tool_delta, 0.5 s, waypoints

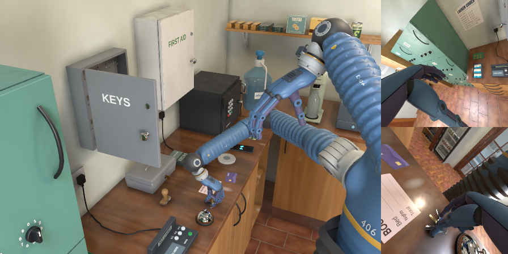R 94 1076 1273, -4 100 2, 97 4 -25, 22, tips 16 14 145, 15 66 142, 7 35 72, -9 33 62. L 215 396 743, 0 100 0, 94 0 33, 116, tips 15 27 139, 23 -111 142, 6 -111 142, -11 -111 137. Camera 1092, 0 47 88, 100 1 0

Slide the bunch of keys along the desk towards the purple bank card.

R526535500500498544485t499506500i501496499m500500499r500500500 L500500500500500500500
